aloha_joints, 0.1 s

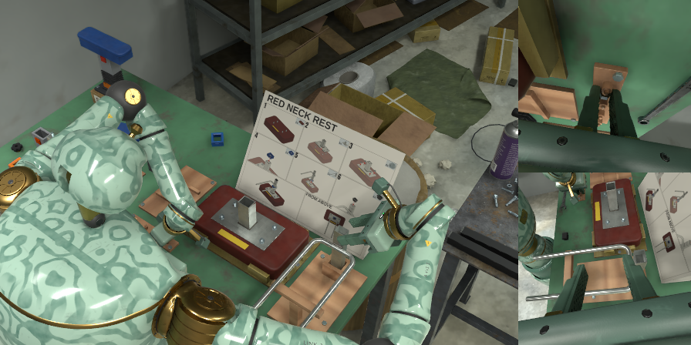R joints 66 63 -41 90 -97 115 -104, 470 -295 261, -7 74 -67, 100 9 -1, 47. L joints 109 6 -139 117 -120 86 -12, 343 172 16, 5 49 -87, -100 8 -1, 14. Torso joints 323. Base. Camera -290 -664 1298, 54 44 -72, 61 -79 -2
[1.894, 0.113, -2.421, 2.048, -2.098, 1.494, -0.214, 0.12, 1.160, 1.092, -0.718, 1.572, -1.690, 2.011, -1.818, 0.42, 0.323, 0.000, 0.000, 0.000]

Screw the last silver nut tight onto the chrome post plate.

[1.904, 0.116, -2.416, 2.057, -2.093, 1.497, -0.215, 0.00, 1.161, 1.092, -0.718, 1.571, -1.690, 2.012, -1.818, 0.42, 0.323, 0.000, 0.000, 0.000]
